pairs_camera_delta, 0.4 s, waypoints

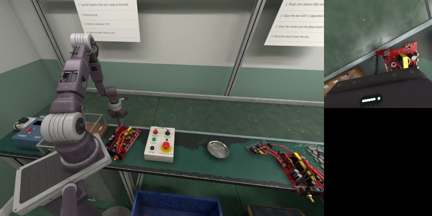R -269 113 858, 0 79 61, 92 23 -31, 6. Camera 1400, 0 -79 -61

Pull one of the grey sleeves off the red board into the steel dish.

position x=+0 y=-3 z=-2 rotation rx=-0.2 ry=+0.3 rz=+0.1 grip=-6
